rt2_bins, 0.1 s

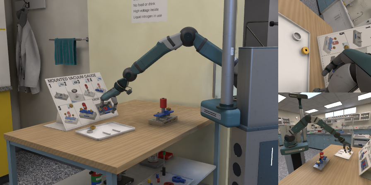R 396 609 84, 26 -3 -97, 18 98 2, 20, tips 15 22 124, 15 72 125, 7 43 74. Base. Camera -1207 927 455, 94 -29 -16, -30 -96 -1

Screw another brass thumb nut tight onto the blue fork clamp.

0 119 144 124 126 124 139 201 128 128 128 128 128 128 128 128 128 128 128 128
